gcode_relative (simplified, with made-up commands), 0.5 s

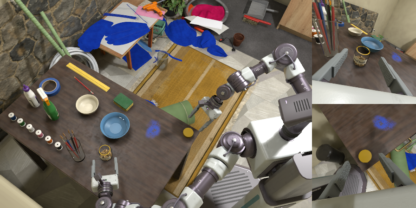R 298 265 84, -22 59 -78, 94 35 0, 80. L 177 735 102, 96 -7 -26, -7 -100 1, 88. Camera -328 649 1397, 50 -14 -85, -21 -98 4

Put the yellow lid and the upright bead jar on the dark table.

M2
